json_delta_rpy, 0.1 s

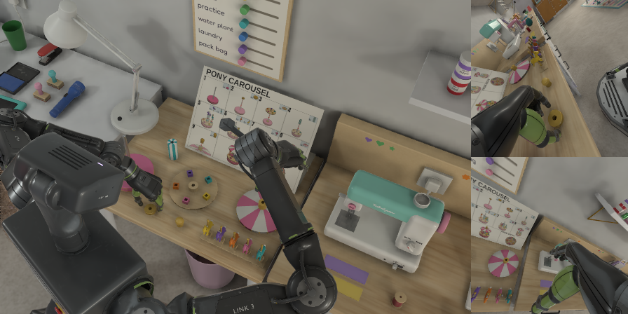R 485 -129 360, 0 0 -100, 100 0 0, 96, tips 15 -12 123, 21 106 124, 4 106 125, -13 107 122, -28 104 102. L 326 222 -16, -1 0 -100, -47 88 0, 31, tips 15 -15 124, 15 -78 125, 6 -43 75, -10 -40 66, -22 -39 60. Base. Camera -104 -564 1329, 45 43 -78, 72 -69 3

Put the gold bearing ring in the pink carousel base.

{"left": {"position": {"x": -0.2, "y": 0.1, "z": -0.4}}}
